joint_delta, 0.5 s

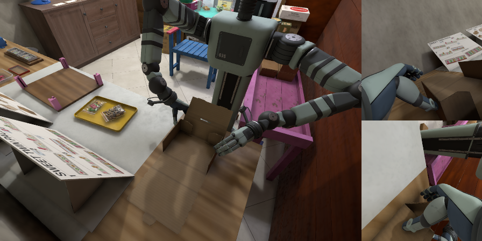R joints 124 11 12 101 -30 -33 -168, 462 -45 829, 44 58 -69, -90 31 -31, 74, tips 15 -5 104, 17 81 106, 3 81 105, -10 82 102. L joints 84 65 61 122 -26 26 -78, 529 137 884, 46 -58 -67, -81 2 -58, 72, tips 9 3 104, 17 -82 105, 3 -82 105, -10 -83 102. Torso joints 650. Base. Camera 911 186 1380, -60 -33 -73, -51 86 3

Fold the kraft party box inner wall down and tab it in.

R490510545479523478643489t490511500m501500500r500500500 L494489502506492521504501t527500498i500501500m500500500r500500500 B500500500
